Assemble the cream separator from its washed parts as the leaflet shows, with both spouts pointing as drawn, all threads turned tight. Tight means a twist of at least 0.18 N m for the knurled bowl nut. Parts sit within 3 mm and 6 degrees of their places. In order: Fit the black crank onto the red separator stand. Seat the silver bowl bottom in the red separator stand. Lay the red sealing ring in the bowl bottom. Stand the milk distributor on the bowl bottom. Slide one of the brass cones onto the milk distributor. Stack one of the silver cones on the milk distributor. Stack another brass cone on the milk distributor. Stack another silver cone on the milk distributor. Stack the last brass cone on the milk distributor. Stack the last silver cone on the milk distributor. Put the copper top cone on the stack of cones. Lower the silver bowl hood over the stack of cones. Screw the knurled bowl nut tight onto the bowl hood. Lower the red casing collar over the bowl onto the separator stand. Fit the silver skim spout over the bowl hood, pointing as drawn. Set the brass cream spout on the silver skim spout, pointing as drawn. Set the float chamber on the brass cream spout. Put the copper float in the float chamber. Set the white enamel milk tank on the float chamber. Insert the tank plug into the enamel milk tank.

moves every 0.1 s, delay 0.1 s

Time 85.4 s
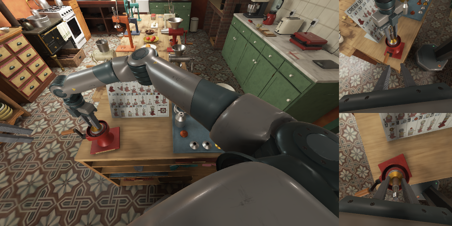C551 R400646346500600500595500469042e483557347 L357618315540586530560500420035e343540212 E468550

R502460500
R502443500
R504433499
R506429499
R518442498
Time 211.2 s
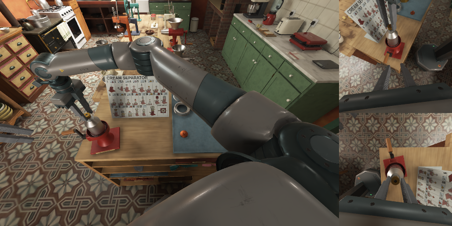C551 R400625347500600500511500599037e485550350 L357618315540586530560500420035e343540212 E468550

hold
hold
hold
R502499500500513500500
R502499500500535500500
R502499499500556500500
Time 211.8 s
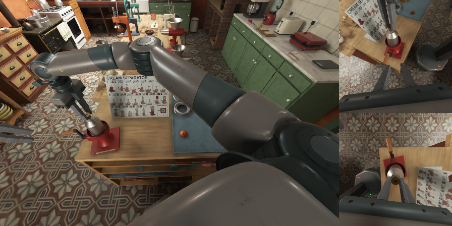C551 R400625347500600500521500598028e485550350 L357618315540586530560500420035e343540212 E468550

R502499499500569500500e495498497
R502499500500575500500
R502499500500577500500
R502499500500579500500
R502500500500579500500
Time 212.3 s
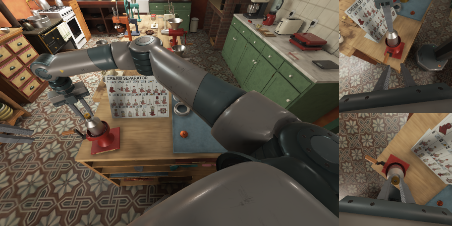C551 R400626347500600500587500549028e485549350 L357619315540586530560500420035e343541212 E468550

R502500500500579500500
R502500500500579500500
R502500500500579500500
R502500500500579500500
R503500500500578500500e496497497
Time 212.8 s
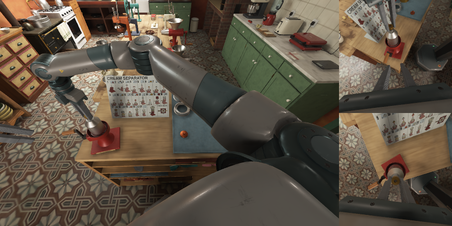C551 R400626347500600500586500449028e485549350 L357619315540586530560500420035e343541212 E468550

R503500500500578500500
R503500500500578500500
R503500500500579500500
R503500500500579500500
R503500500500579500500
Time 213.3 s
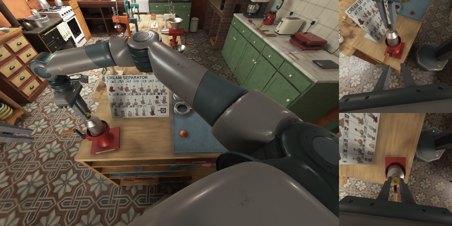C551 R399625347500600500489500401028e485546349 L357618315540586530560500420035e343540212 E468550

R503500499500579500500
R503500499500578500500
R503500499500578500500
R503500499500578500500
R503500499500579500500
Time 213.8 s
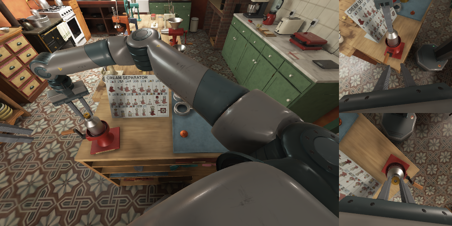C551 R399625347500600500414500450028e485544349 L357618315540586530560500420035e343540212 E468550

R503500499500579500500e496493496
R503500498500579500500
R503500498500579500500
R503500498500578500500
R503500499500578500500
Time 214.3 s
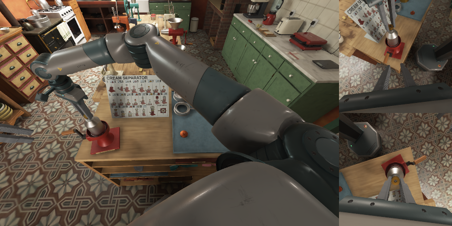C551 R400625347500600500419500558028e484541348 L357619315540586530560500420035e343540212 E468550

R502500499500566500500
R502500499500544500500
R502500499500523500500
hold
hold
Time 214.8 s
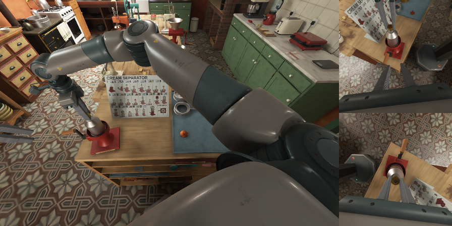C551 R400625347500600500464500593028e484540348 L357619315540586530560500420035e343540212 E468550

hold
hold
R502499499500500500510
R502499499500500500509
hold
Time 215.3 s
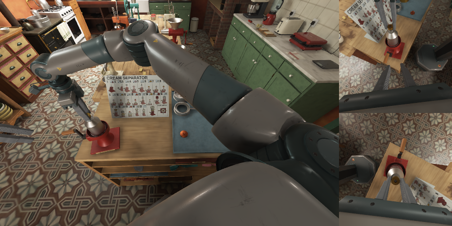C551 R400625347500600500466500594038e484539348 L357619315540586530560500420035e343540212 E468550

hold
R502499500500487500500
R501499500500465501500
R501499500500444501500
R501499500500430500500
R502499500500425500500
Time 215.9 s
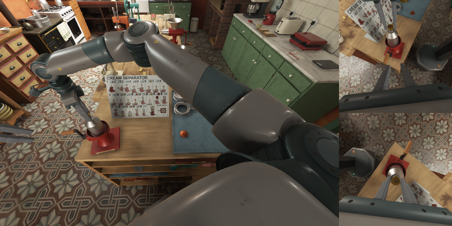C551 R400625347500600500442500581037e484540348 L357619315540586530560500420035e343540212 E468550

R502499499500423500500
R501499499500422500500
R502499499500421500500
R501499499500421501500
R501499499500421501500
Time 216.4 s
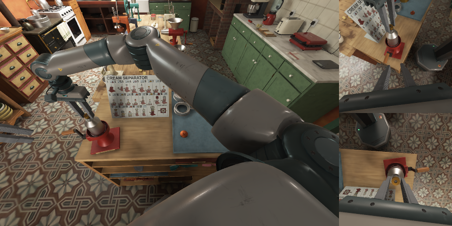C551 R400625347500600500401500483037e484544349 L357619315540586530560500420035e343540212 E468550

R502499499500422501500
R502499499500422500500
R502499499500422500500
R502499499500421500500
R502499499500421500500
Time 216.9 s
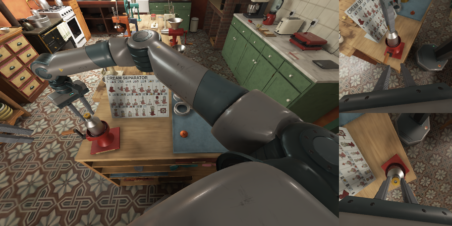C551 R400626347500600500464500407037e485546349 L357619315540586530560500420035e343540212 E468550

R502498499500421500500
R502499499500422500500
R502499499500422500500
R502499499500422500500
R502499499500421500500
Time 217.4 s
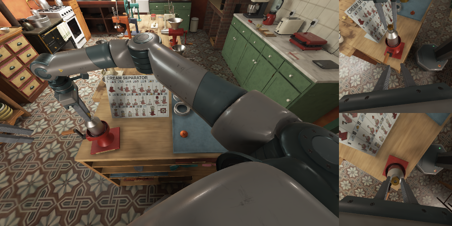C551 R400625347501600500554500416037e485547349 L357619315540586530560500420035e343540212 E468550

R502499500500421500500
R502499500500421500500
R502499500500422500500
R502499500500422500500
R502499500500422500500
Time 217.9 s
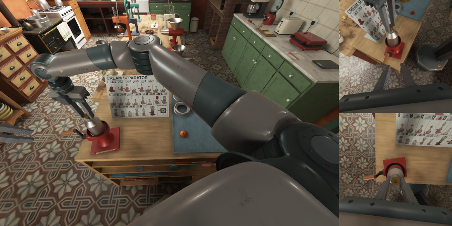C551 R400625347500600500599500515037e485549350 L357619315540586530560500420035e343540212 E468550

R502499500500421500500
R502499500500421500500
R502499500500421500500
R502499500500434500500
R502499499500456500500
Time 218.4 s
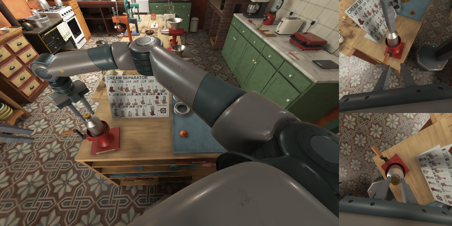C551 R400625347500600500547500588037e485550350 L357619315540586530560500420035e343540212 E468550

hold
R502499499
R502499499500497500463
hold
hold
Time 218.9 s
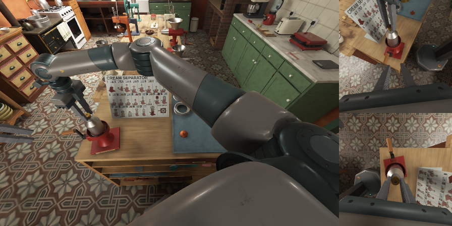C551 R400625347500600500510500599028e485550350 L357619315540586530560500420035e343540212 E468550

hold
R502499500500513500500
R502499499500535500500
R502499499500556500500
R502499499500569500500
R502499499500575500500e495497497
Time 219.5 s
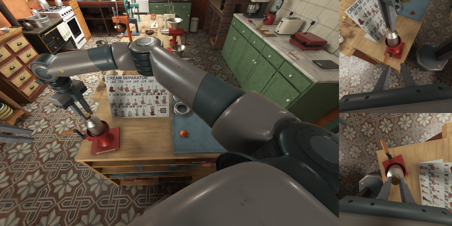C551 R400625347500600500536500593028e485550350 L357619315540586530560500420035e343540212 E468550

R502499499500577500500
R502499500500578500500
R502499500500579500500
R502499500500579500500
R502499500500579500500
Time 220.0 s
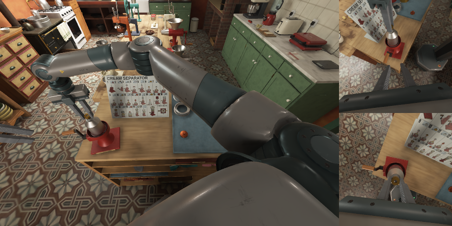C551 R400626347500600500600500509028e485549350 L357619315540586530560500420035e343541212 E468550

R502499500500579500500
R502499500500579500500
R502499500500579500500
R503499500500578500500
R503499500500578500500
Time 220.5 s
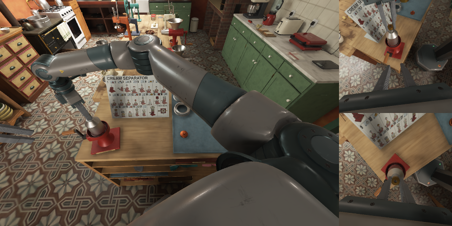C551 R400626347500600500566500425028e485548350 L357619315540586530560500420035e343541212 E468550

R503499500500578500500e496496497
R503499500500579500500
R503499500500579500500
R503499499500579500500
R503499499500579500500
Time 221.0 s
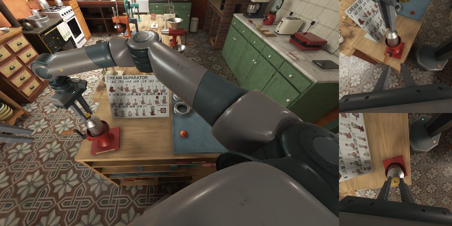C551 R400626347500600500469500405028e485546349 L357618315540586530560500420035e343540212 E468550

R503499499500579500500
R503499499500578500500
R503499499500578500500
R503499499500578500500
R503499499500579500500
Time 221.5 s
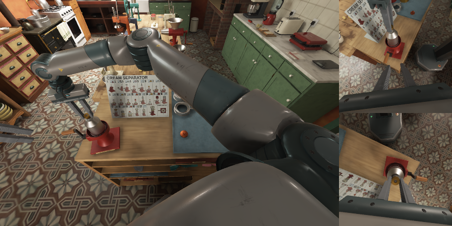C551 R400625347500600500402500479028e485544349 L357618315540586530560500420035e343540212 E468550

R503499499500579500500
R503499499500579500500
R503499499500578500500
R503499499500566500500
R502499499500544500500
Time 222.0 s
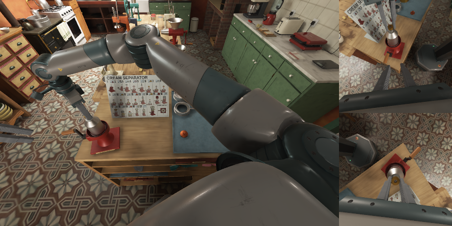C551 R400626347500600500433500574028e484542349 L357618315540586530560500420035e343540212 E468550

hold
hold
hold
hold
hold
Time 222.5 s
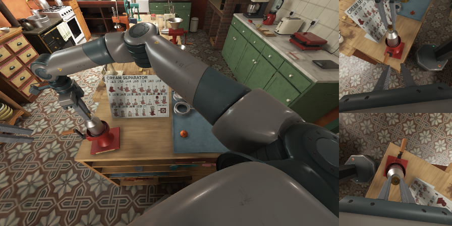C551 R400626347500600500465500594028e484541348 L357618315540586530560500420035e343540212 E468550

R502499499500500500510
R502499499500500500509
hold
hold
R502499500500490500500
R502499500500470500500
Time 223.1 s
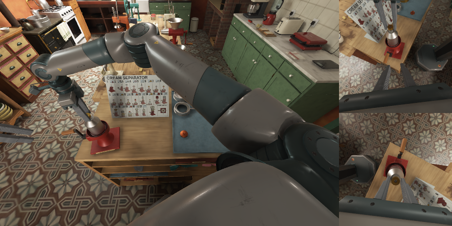C551 R400626347500600500465500594037e484541348 L357618315540586530560500420035e343540212 E468550

R502499500500452500500
R502499500500440500500
R501499500500435500500
R502499499500433500500
R501499499500432500500
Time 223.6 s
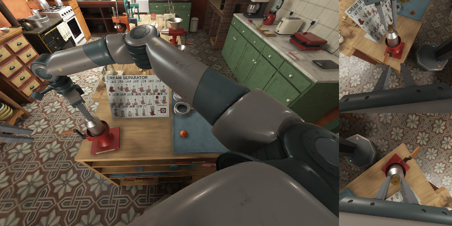C551 R400626347500600500420500560037e484543349 L357618315540586530560500420035e343540212 E468550

R501498499500432501500
R501498499500432501500
R502499499500432500500
R502499499500432500500
R502499499500432500500
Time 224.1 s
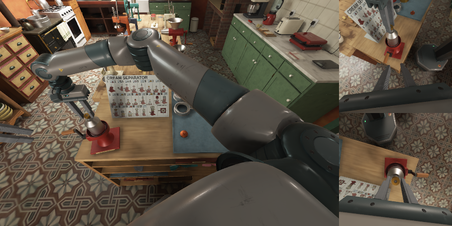C551 R400625347500600500403500475037e485545349 L357618315540586530560500420035e343540212 E468550

R502499499500432500500
R502499499500432500500
R502499499500443500500
R501499500500462500500
hold
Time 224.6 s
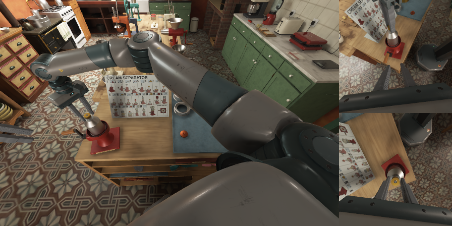C551 R400626347500600500458500409037e485546349 L357618315540586530560500420035e343540212 E468550

hold
R502499499500498500463
hold
hold
hold
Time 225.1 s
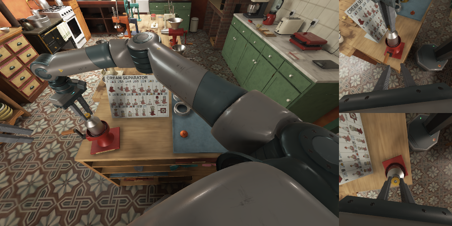C551 R400626347500600500474500403028e485547349 L357618315540586530560500420035e343540212 E468550

R502499499500511500500
R502499499500529500500e498497497
R502499499500547500500
R502499499500558500500
R502499500500564501500
R502499500500565500500
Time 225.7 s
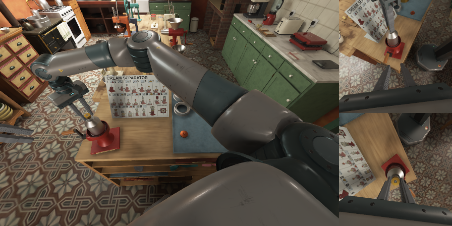C551 R399626347500600500433500426028e484545349 L357619315540586530560500420035e343540212 E468550

R502499500500566500500
R503499500500566500500
R503499500500559500500
R502499499500546500500
R502499499500533500500
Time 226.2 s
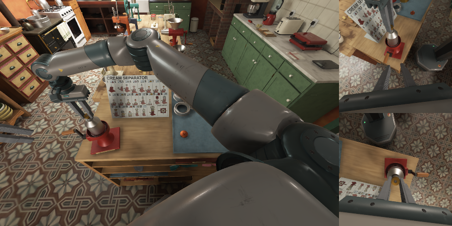C551 R400626347500600500400500494028e484544349 L357619315540586530560500420035e343540212 E468550

R502499500500525500500
R502499500500521500500
R502499500500520500500
R503499500500520500500
R503499500501520500500
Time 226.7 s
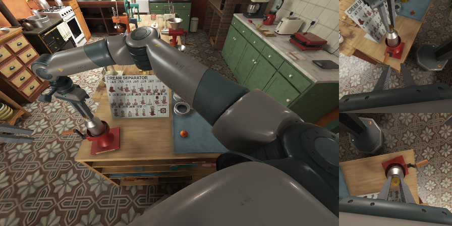C551 R400626347500600500405500531028e484543349 L357619315540586530560500420035e343540212 E468550

R503499500501517500500
hold
R502499500500507500500
hold
hold
